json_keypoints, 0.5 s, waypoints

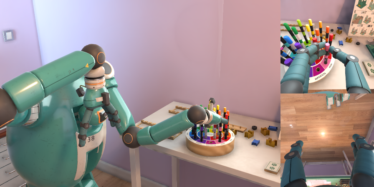R 301 -190 334, 0 0 -100, 18 98 0, 126, tips 0 -75 146, 12 74 147, -12 74 147. L 536 395 162, 19 88 -44, 98 -21 2, 4, tips 0 11 145, 12 -10 146, -12 -10 145. Base. Camera 829 -924 764, -44 84 -33, 89 45 -5
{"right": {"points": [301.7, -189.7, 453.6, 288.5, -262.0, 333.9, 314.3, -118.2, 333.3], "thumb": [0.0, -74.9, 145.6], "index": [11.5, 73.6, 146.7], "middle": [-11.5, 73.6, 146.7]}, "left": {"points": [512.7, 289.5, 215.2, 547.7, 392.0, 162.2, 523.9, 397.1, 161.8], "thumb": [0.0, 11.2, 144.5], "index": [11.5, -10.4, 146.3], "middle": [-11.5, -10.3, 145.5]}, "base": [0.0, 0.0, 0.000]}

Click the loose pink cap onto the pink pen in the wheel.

{"right": {"points": [302.8, -188.3, 454.4, 289.5, -260.9, 334.9, 315.2, -117.1, 333.8]}, "left": {"points": [512.5, 288.9, 226.9, 544.6, 391.2, 172.3, 525.0, 395.3, 172.1], "thumb": [0.0, -5.1, 137.0], "index": [11.5, 3.1, 140.5], "middle": [-11.5, 2.6, 140.2]}, "base": [0.0, 0.1, 0.000]}
